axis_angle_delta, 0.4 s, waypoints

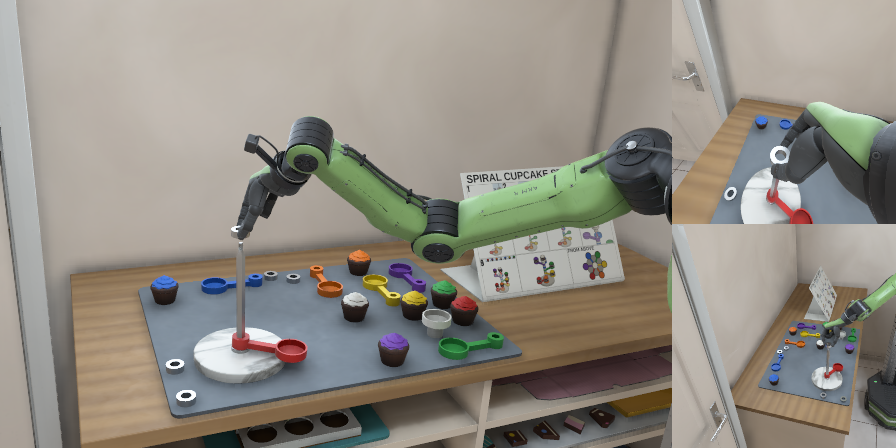R 541 -583 266, 40 -13 -91, -29 -96 0, 17, tips 15 23 124, 15 65 126, 7 45 65, -10 42 58. Base. Camera 925 455 671, -45 -83 -34, -88 46 5

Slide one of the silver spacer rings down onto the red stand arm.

position: 0.0 0.0 -13.2; rotation: 0.37 0.01 0.93 0.6; gripper: 0.1; thumb: 0.0 0.8 -0.2; index: 0.1 -0.7 -0.2; middle: 0.0 0.0 0.0; ring: 0.0 0.0 0.0
base: 0.0 0.0 0.0
